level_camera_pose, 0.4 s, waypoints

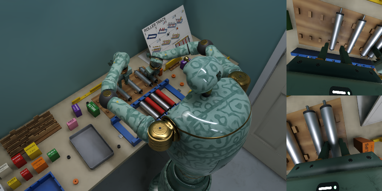R 65 1257 1155, -17 97 19, 75 0 66, 31. L -106 1165 1002, 0 100 0, 74 0 67, 36. Base. Camera 2134, 1 79 62, 100 -1 0
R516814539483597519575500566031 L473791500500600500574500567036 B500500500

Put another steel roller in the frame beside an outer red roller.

R518796537482597519575501566000
